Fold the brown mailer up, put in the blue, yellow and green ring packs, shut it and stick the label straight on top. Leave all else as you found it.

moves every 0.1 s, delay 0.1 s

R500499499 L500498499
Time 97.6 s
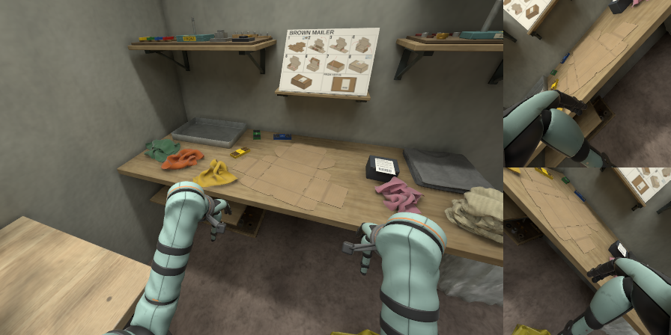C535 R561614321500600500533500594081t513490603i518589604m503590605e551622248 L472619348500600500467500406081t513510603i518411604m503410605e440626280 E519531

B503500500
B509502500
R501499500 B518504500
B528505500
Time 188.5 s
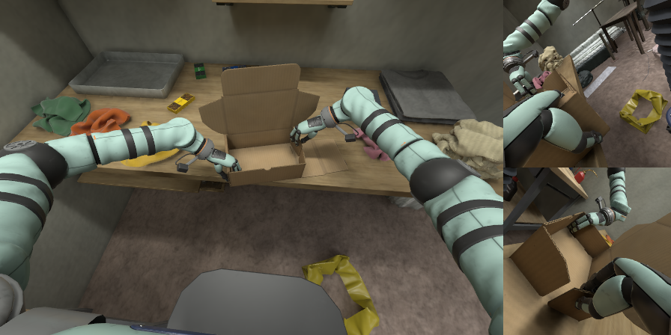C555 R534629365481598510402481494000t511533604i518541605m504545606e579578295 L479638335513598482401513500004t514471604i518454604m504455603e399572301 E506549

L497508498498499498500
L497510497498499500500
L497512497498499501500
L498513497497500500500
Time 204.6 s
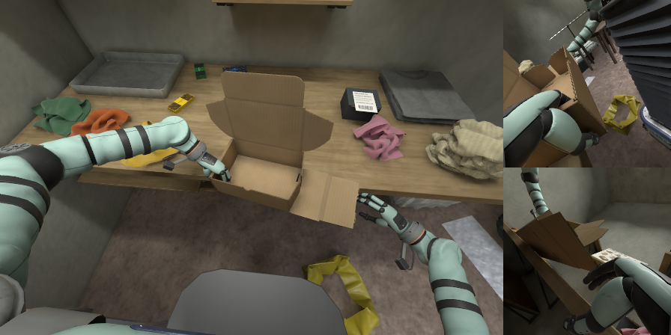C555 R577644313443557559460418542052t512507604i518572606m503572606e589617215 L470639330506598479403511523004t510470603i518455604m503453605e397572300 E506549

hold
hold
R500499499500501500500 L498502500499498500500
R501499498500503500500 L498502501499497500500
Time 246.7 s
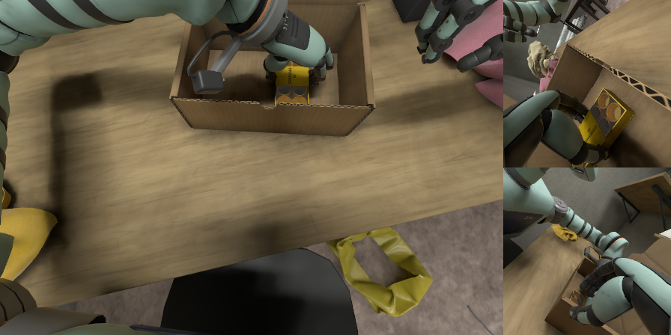C574 R538536286473595482404475512026t512520605i518559605m503559605e620540255 L510566305502596526400500506044t512490605i518433605m503433605e415537298 E506549

Re499505503 L499500499e500505502
hold
hold
hold
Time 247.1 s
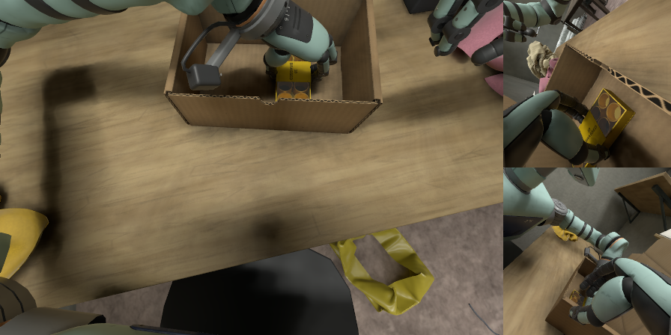C575 R538534285473595482404475512026t512520605i518559605m503559605e620539254 L510564304502596526400500506044t512490605i518433605m503433605e415536298 E506549

hold
E502497
E514479
E535448
E556416
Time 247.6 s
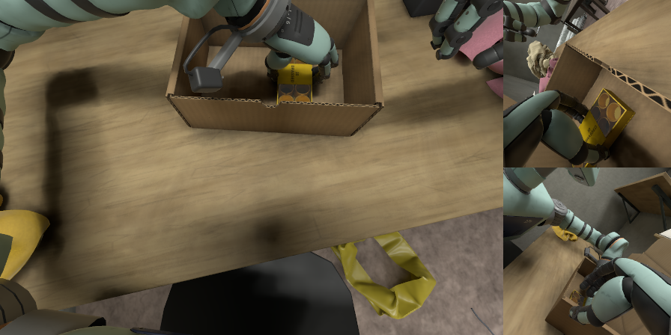C573 R539534284473595482404475514026t512520605i518559605m503559605e620539252 L511565303502596526400500508044t512490605i518433605m503433605e416537298 E507548

E571394
E574390
E564406
E542438
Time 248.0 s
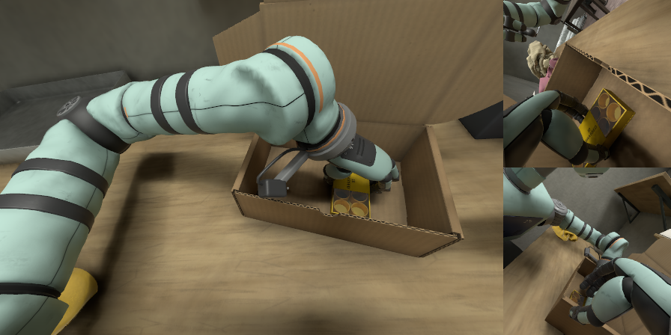C548 R550541265469595490411475537026t512520605i518559605m503559605e621545214 L527571291508596525405500532044t512490605i518433605m503433605e434543310 E522525

hold
hold
hold
hold
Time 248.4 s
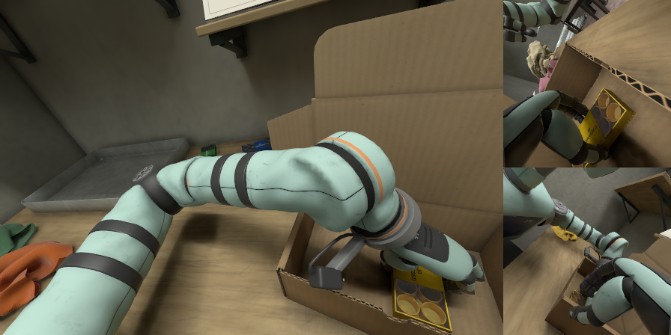C534 R554545255468595494416475549026t512520605i518559605m503559605e617550196 L535576284512596523411500545044t512490605i518433605m503433605e445547315 E530513

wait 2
Lt501475495i499516497m501511498
L499500499t500489499i500507499m500505499
Lt500501500i500499500m500499500
L499499500t500501500
L499489500t500501500i500498500m500498500
L499476499t500501500i500498500m500498500
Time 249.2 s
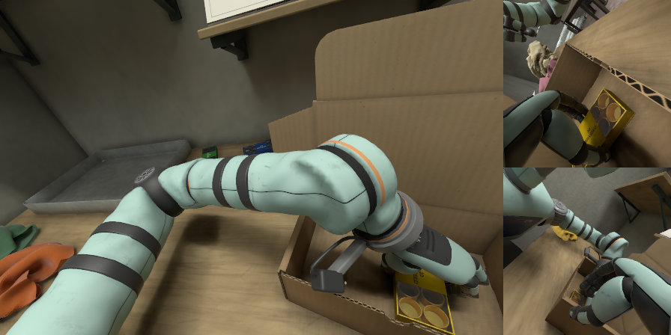C534 R554545255468595494416475549026t512520605i518559605m503559605e617550195 L535575284512597523411500545048t512492605i518431605m503431605e445548315 E531512

L499461499t500504500i500495500m500495500
L498452500t500509500i500490500m500490500
L496451501t501513500i500486500m500486500
L491456504499500500500t501510500i500490500m500490500
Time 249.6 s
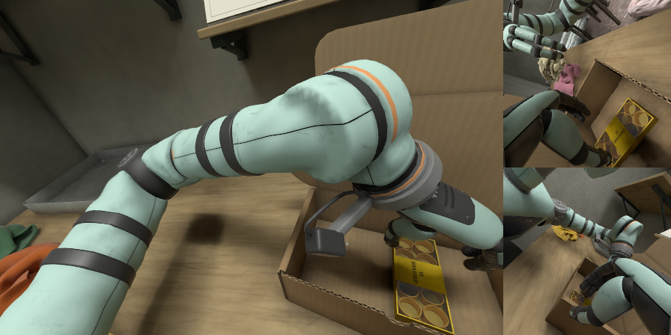C534 R554545255468595494416475549026t512520605i518559605m503559605e617550195 L535558284512596524411500545060t512497605i518424605m503425605e446537315 E531512

L480470512499498500500t500505500
L468483519499497500500
L458494525499496501500
L454499528499495501500
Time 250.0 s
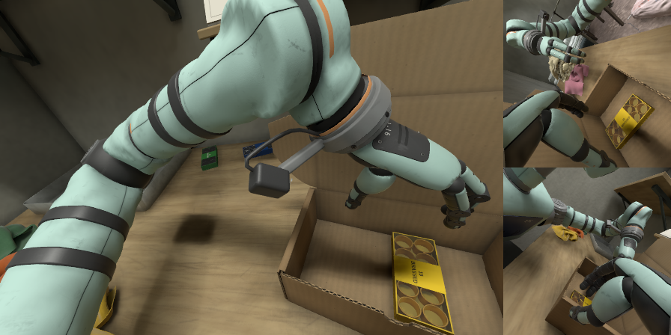C534 R554545255468594494416475549026t512520605i518559605m503559605e617550195 L524547291511597522409501542076t513505605i518417605m503417605e437530314 E531512

L452501529498495501500
L452502529498495501500
L452502529499495502500
L453502528499496502500
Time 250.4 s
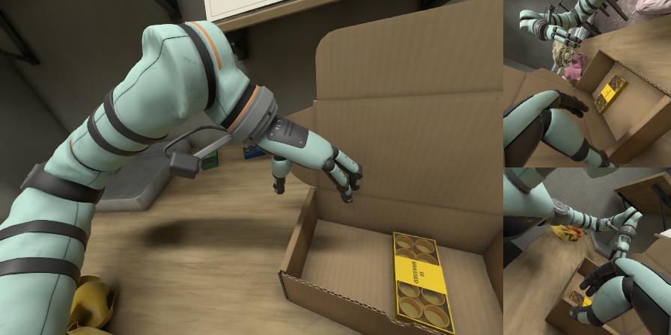C534 R554545255468594494416475549026t512520605i518559605m503559605e617550195 L504548303509597521406501535075t512505605i518417605m503417605e415532310 E531512

L453502529499495502500
L454502531499494502500
L457503533499494501500
L461504536499493501500
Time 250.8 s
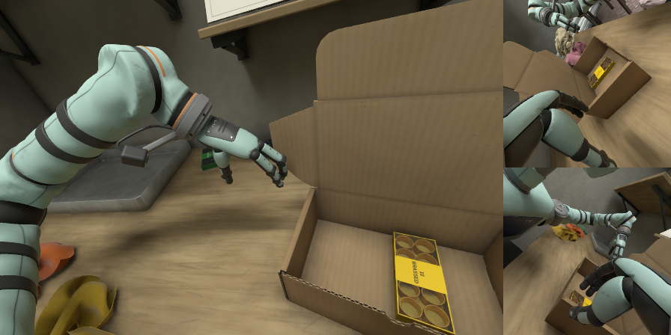C534 R554545255468595494416475549026t512520605i518559605m503559605e617550195 L484549317506598520404501528075t512505605i518417605m503417605e396532300 E531512

L465505540500491502500
L469506543500490502500
L473506546501489501500
L475507548501489501500
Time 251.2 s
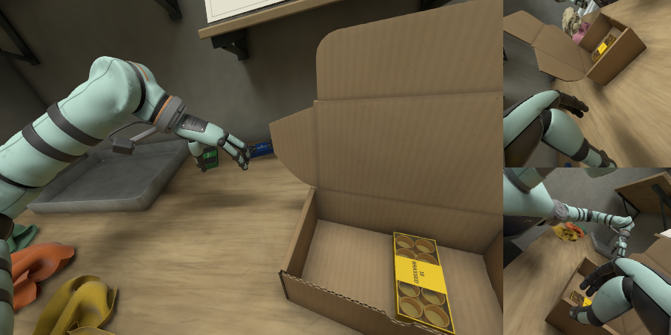C534 R554545255468595494416475549026t512520605i518559605m503559605e617550195 L469551335503598519401500515075t512505605i518417605m503417605e389531294 E531512

L476508549502489502500
L477509549502489502500
L477510549502490501500
L477510548503491501500
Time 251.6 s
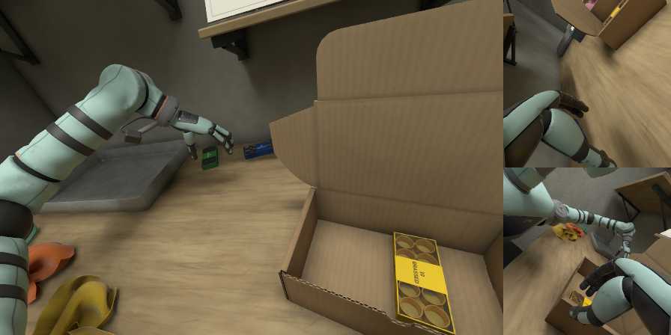C534 R554545255468595494416475549026t512520605i518559605m503559605e617550195 L459555357499598520400499499075t512505605i518417605m503417605e391534297 E531512

L478511548504492501500
L478511549504492500500e524510518
L478511549503492500500e531508520
L479510545503493501500
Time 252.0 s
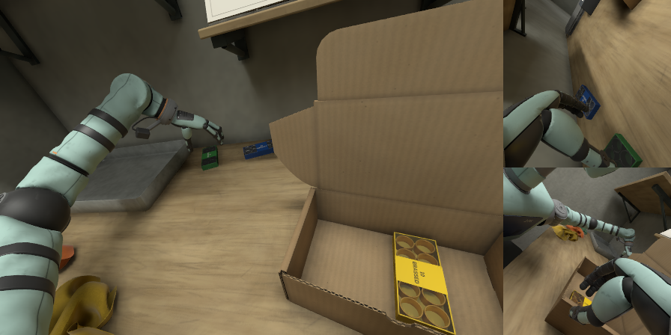C534 R554545255468595494416475549026t512520605i518559605m503559605e617550195 L449560379498597523401501488075t512505605i518417605m503417605e399539303 E531512

L488507527
L497502507502498502500
L499499499
hold
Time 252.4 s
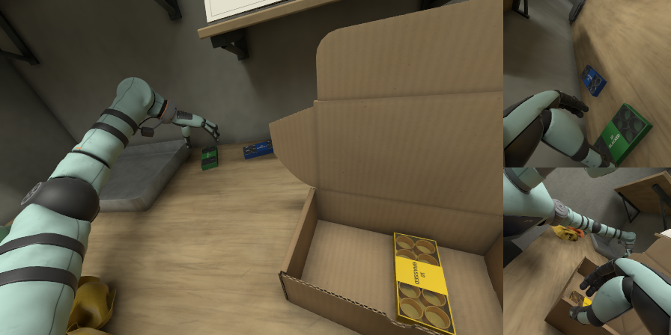C534 R554545255468595494416475549026t512520605i518559605m503559605e617550195 L444562389495597525401500483075t512505605i518417605m503417605e408540308 E531512

L500501499t500498500i500503500m500503500
L500508502t500496500i500505500m500505500
L499514504
L498517505t500497500i500503500m500504500
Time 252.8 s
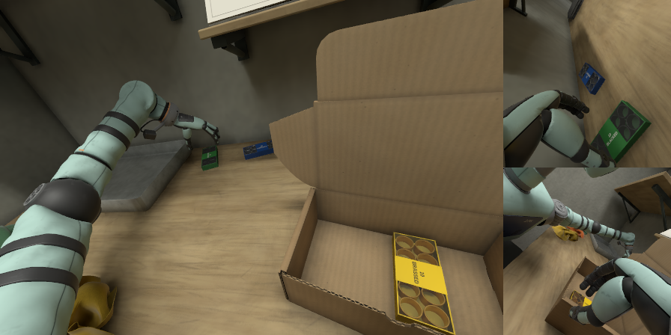C534 R554546255468595494416475549026t512520605i518559605m503559605e617550195 L444565390495597525402499483069t512502605i518420605m503420605e408541309 E531512

L498517504500501500500i500499500m500501500
L499515502t500494501i500505501m500503500
L500513500t500500499i500501500m500501500
L499513498t500496500i500503500m500502500
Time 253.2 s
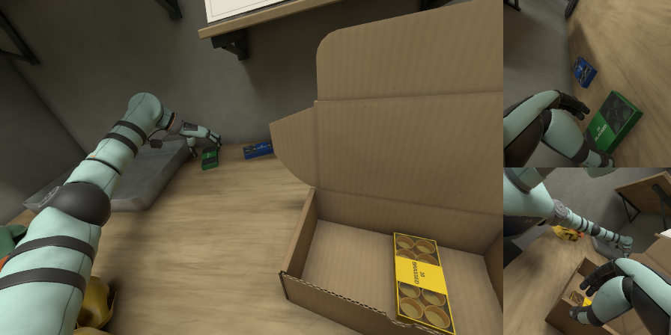C534 R554545255468595494416475549026t512520605i518559605m503559605e617550195 L443573392495597525401500484063t512498605i518423606m503423605e410544310 E531512

L500511498t501486500i500509500m500505500
L500506498t500499500i500499500m500500499
Lt500503500m500498500
Lt500508499i500495499
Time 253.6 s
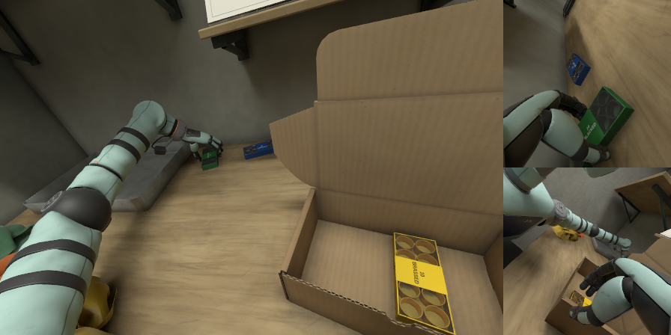C534 R554546255468595494416475549026t512520605i518559605m503559605e617550195 L443577392495597525401500483053t513492605i517427606m503426605e409547310 E531512

Li501496499
Lt500500499i501499499m500503500
Lt500493500i500506500m500509500
Lt500488500i500513500m500512500
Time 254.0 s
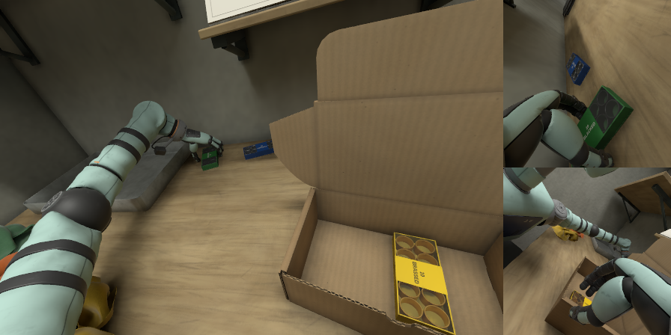C534 R554546255468595494416475549026t512520605i518559605m503559605e617550195 L443577392495597525401500483059t513496604i518424605m503426605e409547309 E531512

Lt500487500i500514500m500512500
Lt500494500i500509500m500501500
Lt500491499i500503500m500502499
Lt501480497i500509499m500506498
Lt502472494i500515498m500510498
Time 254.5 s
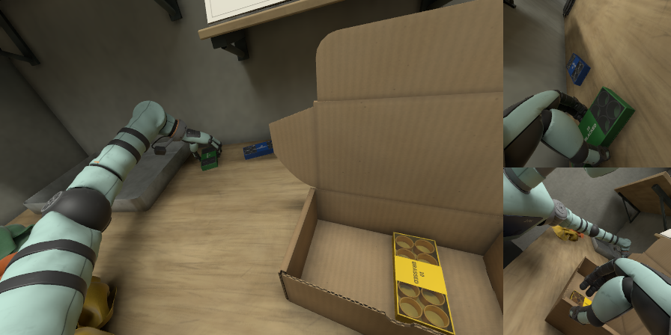C534 R554546255468595494416475549026t512520605i518559605m503559605e617550195 L443577392495597525401500483046t513490605i517431605m503431605e409547309 E531512

Li500516498m500510498
Lt502471493i500520497m500514497
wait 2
Lm501513497
hold
L500496498
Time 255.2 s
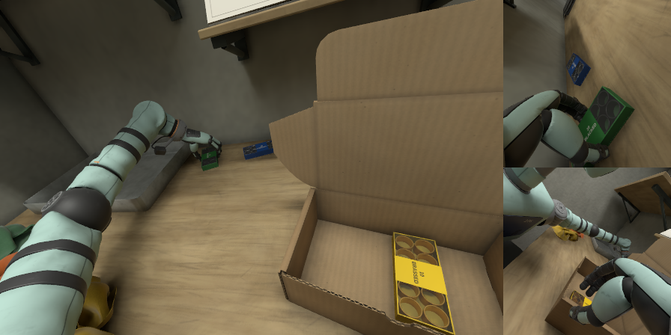C534 R554546255468595494416475549026t512520605i518559605m503559605e617550195 L443577392496597525401500483044t513489605i517432605m503432605e409547310 E531512

L500483497
L502468495
L510465484500502500500
L518471473500505500500
